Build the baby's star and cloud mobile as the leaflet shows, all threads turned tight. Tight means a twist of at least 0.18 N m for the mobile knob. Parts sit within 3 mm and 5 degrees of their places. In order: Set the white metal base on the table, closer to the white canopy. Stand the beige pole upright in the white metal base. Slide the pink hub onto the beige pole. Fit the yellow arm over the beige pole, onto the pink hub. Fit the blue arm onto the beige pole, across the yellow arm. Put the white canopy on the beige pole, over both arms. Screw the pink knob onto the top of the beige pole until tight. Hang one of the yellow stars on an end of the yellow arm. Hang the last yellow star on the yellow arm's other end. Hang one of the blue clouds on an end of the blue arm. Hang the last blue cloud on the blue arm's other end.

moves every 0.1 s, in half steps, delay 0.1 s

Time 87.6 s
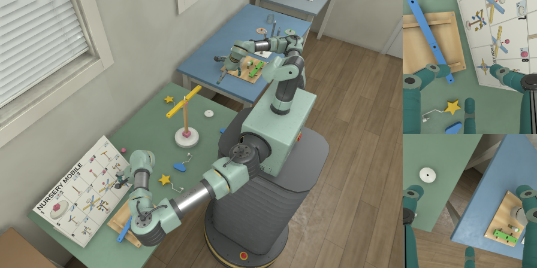C552 R531751562478591536553480582142t500418647i571541647m429541647e613703555 L416774392462592506410462523068t500542647i536479647m463479647e459704322

L478576400487514467500
L482576406489514462500
L487580414493514461500
L492586424497514463500
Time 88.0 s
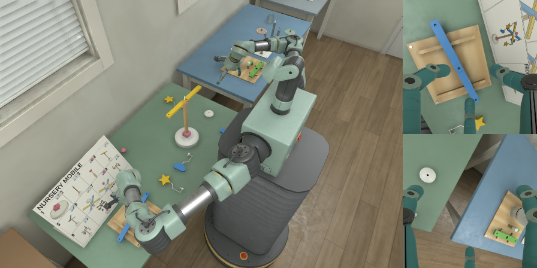C552 R531751562478591536553480582142t500418647i571541647m429541647e613703555 L412788375482598500407483533068t500542647i536479647m463479647e460706320

L495580440500512470500
L498566459501508481500
L500544477501506492500
L502522488
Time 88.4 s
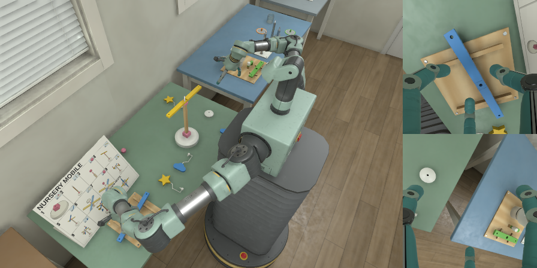C552 R531751562478591536553480582142t500418647i571541647m429541647e613703555 L412802365499600501408499539068t500542647i536479647m463479647e459710323

hold
L503498499
hold
hold
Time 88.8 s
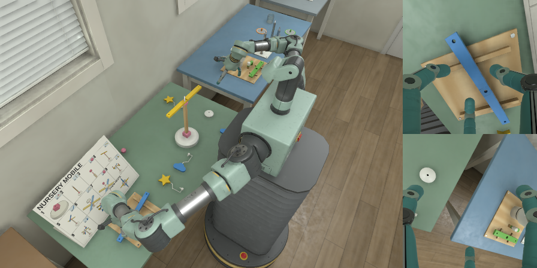C552 R531751562478591536553480582142t500418647i571541647m429541647e613703555 L412804364499600501408499540068t500542647i536479647m463479647e459711323

hold
L502498501
L503498503
hold
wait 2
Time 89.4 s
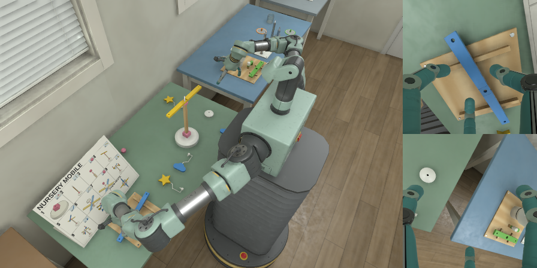C552 R531751562478591536553480582142t500418647i571541647m429541647e613703555 L412804364499600501408499540068t500542647i536479647m463479647e459711323

L502502501t500495500i496502500m504503500
L502508501i495503500m505503500
L502518501498500499500t500495500
L502526501t500494500i495503500m505503500
L502530501t500496499i496502499m505503499e488514521
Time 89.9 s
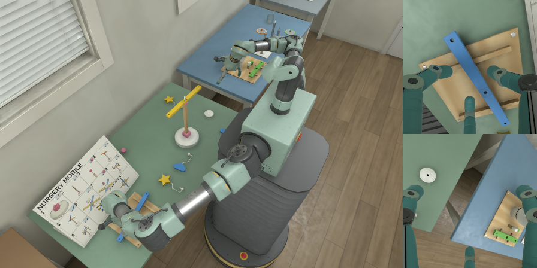C552 R531751562478591536553480582142t500418647i571541647m429541647e613703555 L412807364499600500408499540058t500537647i532482647m468481647e459712325

L500530500t500488497i486508495m515509495
L500524500t500495499i494503498m506504498
L502518501t500489497i487507496m513507495
L503510499t500505502i506497503m494496503
